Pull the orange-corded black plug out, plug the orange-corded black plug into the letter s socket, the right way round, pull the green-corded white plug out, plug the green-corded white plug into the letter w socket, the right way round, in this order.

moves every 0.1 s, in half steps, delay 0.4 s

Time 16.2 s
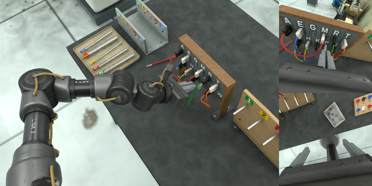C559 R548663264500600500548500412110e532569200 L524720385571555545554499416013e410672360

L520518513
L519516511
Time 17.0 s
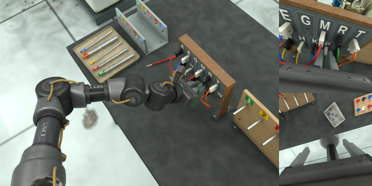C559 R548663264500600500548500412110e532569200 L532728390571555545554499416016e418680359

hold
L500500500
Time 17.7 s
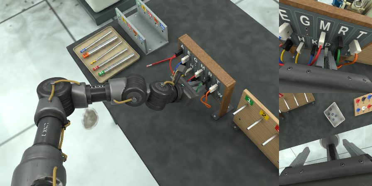C559 R548663263500600500548500412110e532569200 L532728390571555545554499416009e418680359

L469492479
L467480478
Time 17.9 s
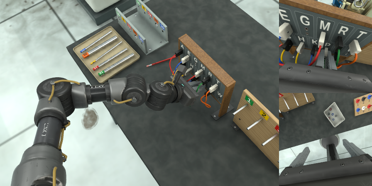C559 R548663263500600500548500412110e532569200 L532728390571555545554499416009e418680359

L476458486
L488438492
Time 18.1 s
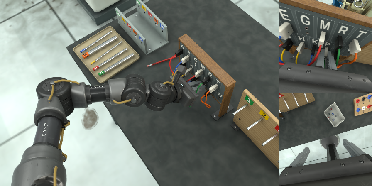C559 R549663264500600500548500412110e532569200 L531728390571554545554499416009e418680359

L497424498
L502418494
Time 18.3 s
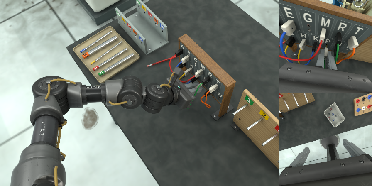C559 R548663264500600500548500412110e533569200 L527726387571555545554500416009e413677359

L515434474
L531456454
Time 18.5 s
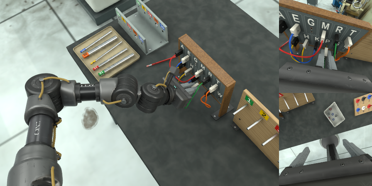C559 R548663263500600500548500412110e532569200 L525722386571555545554500416009e412675360

L543480440
L549498439
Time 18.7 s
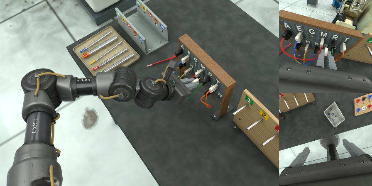C559 R548663264500600500548500412110e532569200 L525712386571555545554499416009e411669361

L543518447
L531534461
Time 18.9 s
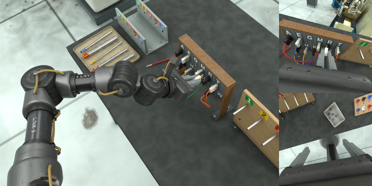C559 R548663263500600500548500412110e532569200 L528706381571555545554499416009e415670362

L516546480e511528491
L504558493e492526490
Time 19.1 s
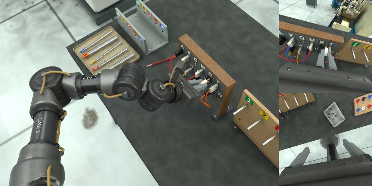C559 R548663263500600500548500412110e532569200 L533706374571555545554499416009e421673362

L496564502
L493566503
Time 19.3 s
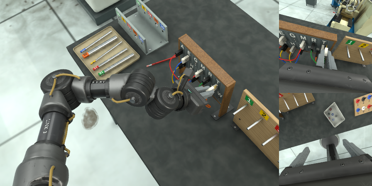C559 R548663263500600500548500412110e532569200 L537709370571555545554500416009e426677361

L496556507
L500540507
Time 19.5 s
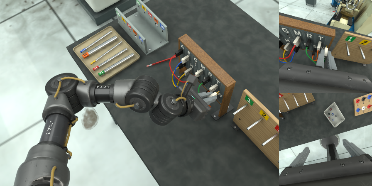C559 R548663263500600500548500412110e532569200 L537715369570555545554500416009e425680360

L506522506
L507508504
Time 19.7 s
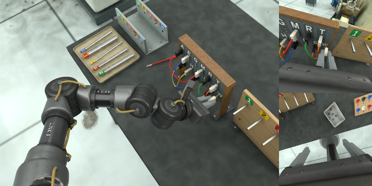C559 R548663264500600500548500412110e532569200 L537722370571555545554499416009e423683359

hold
L503498499
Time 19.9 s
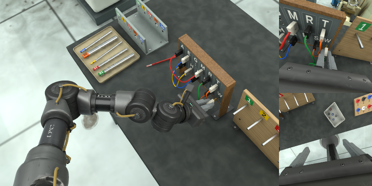C559 R548663264500600500548500412110e532569200 L537726370571555545554499416009e423684358

hold
hold
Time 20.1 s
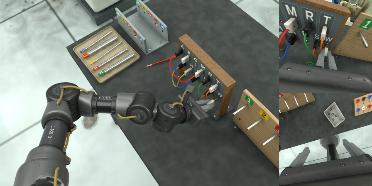C559 R548663263500600500548500412110e532569200 L537728371571555545554500416009e423686358

L502500501
L505500503
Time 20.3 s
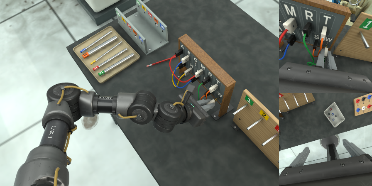C559 R548663264500600500548500412110e532569200 L538728371571555545554499416009e423686358

L508500506
L512498508
L515498510
